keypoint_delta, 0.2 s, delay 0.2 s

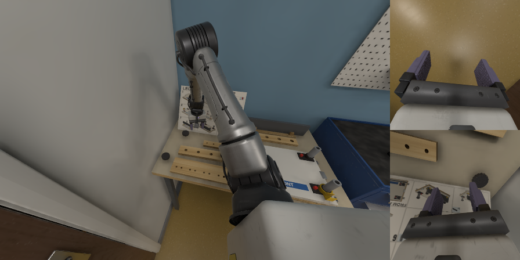R 12 539 595, 0 100 0, -99 0 -16, 56. L 54 1100 -447, 27 84 -46, -96 19 -23, 94. Base. Head -85 44. Camera 1491, 0 69 72, 100 0 0

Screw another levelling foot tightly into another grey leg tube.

R499500499500500500500500500 L499500499499499499499499499 B493452570 E501500
